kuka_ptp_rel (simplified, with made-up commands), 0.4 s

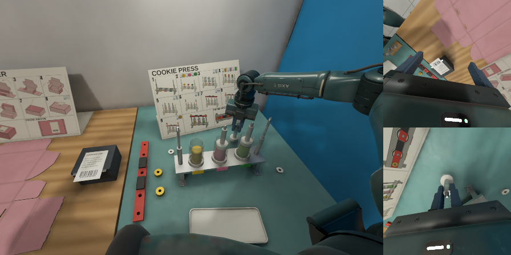R joints 96 55 -112 82 -84 74 -113, 511 -366 75, 0 0 -100, -66 -75 0, 15. L joints 119 63 -99 99 -74 104 -24, 431 339 296, 0 0 -100, 88 48 0, 110. Torso joints 375. Base. Head -19 41. Camera 109 -28 510, 71 -24 -66, -33 -95 0

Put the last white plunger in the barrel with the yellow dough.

R: PTP_REL {A1 5.25, A2 -5.81, A3 1.64, A4 4.71, A5 2.40, A6 5.01, A7 9.92}
R: GRIP(8.2)
L: PTP_REL {A1 -0.12, A2 0.03, A3 -0.06, A4 0.22, A5 -0.09, A6 -0.19, A7 0.14}
SET_torso({t1 1.7})
